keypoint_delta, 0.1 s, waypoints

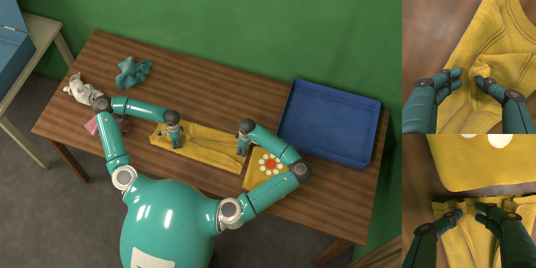R 147 1750 811, 0 100 0, -37 0 -93, 20, tips 0 -19 146, 12 18 147, -12 18 147. L -180 1742 855, 0 100 0, -16 0 99, 24, tips 0 21 146, 12 -20 147, -12 -20 147. Base. Camera 1775, -3 89 46, 100 3 0

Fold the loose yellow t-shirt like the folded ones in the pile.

R496501486501499505498500496t500500500i500500500m500500500 L502499478501500500500500500t500500500i500500500m500500500 B499500500
